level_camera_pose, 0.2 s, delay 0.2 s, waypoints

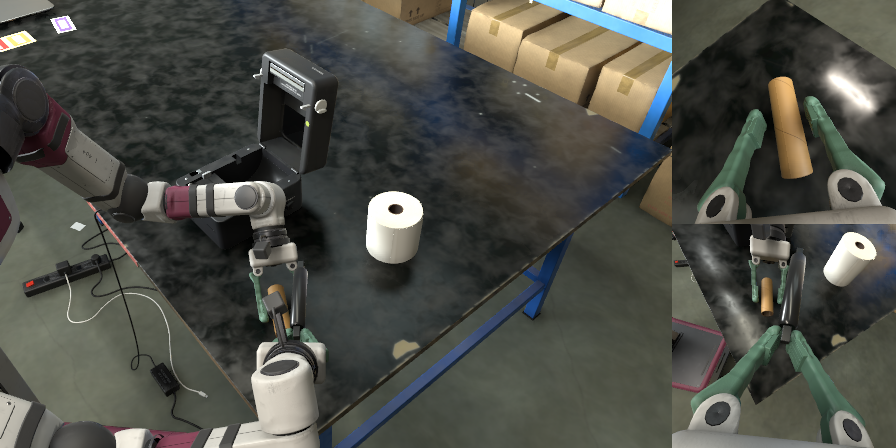R -51 705 478, 0 64 77, 100 0 0, 8. L -93 845 638, 16 66 -73, -98 0 -22, 50. Camera 864, 1 70 72, 100 -1 0
R487676370500564577600500500008 L477711409516566427402500478050

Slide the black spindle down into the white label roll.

R487676370500564577600500501000 L477701412516566427402500478050
